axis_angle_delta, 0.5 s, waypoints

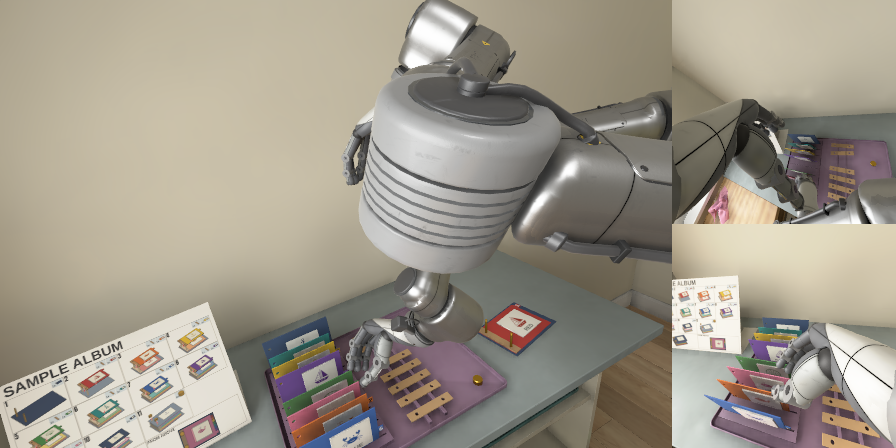R 654 211 171, 39 49 -78, 78 -63 -1, 27, tips 15 29 134, 25 72 135, 7 72 135, -11 73 131. L 609 61 525, 0 0 -100, -100 0 0, 104, tips 9 10 133, 25 -112 135, 6 -113 135, -11 -113 131. Base. Camera 379 609 690, 51 -77 -38, -86 -48 -18

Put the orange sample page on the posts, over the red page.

right position: 0.5 0.5 -1.4; rotation: 0.31 -0.42 0.85 1.8; gripper: 2.6; thumb: 0.0 0.0 0.0; ring: 0.0 0.0 0.0
left position: 0.0 0.0 0.0; rotation: 0.43 -0.89 -0.15 0.1
base: 0.0 0.0 0.0
